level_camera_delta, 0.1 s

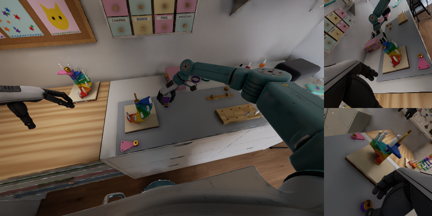R 26 484 427, 0 100 0, -98 0 -19, 31, tips 15 24 124, 23 70 126, 7 69 125. L -371 306 212, 0 100 0, -68 0 -73, 96, tips 15 12 123, 21 -106 124, 4 -106 125. Base. Head -12 52. Camera 537, 0 79 62, 100 0 0

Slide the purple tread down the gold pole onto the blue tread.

R501502501500500500501t500500500i500500500m500500500 B500500500 E500500
